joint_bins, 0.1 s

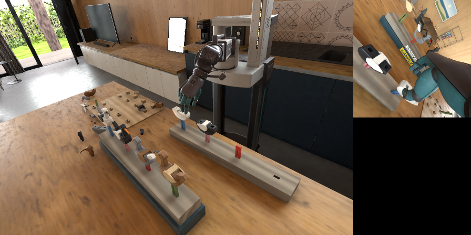R joints -23 100 51 -26 -70 19, 644 173 1110, 2 -26 -97, 100 3 2, 53, tips 15 13 122, 24 81 123, 7 81 123, -8 31 78, -18 32 70. Torso joints 709. Base. Camera 1199 659 1541, -58 -60 -54, -66 74 -11

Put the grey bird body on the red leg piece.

137 128 128 132 132 114 145 128 128 128 128 128 128 128 128 128 128 128 128 128 128 128 128 128 128 128
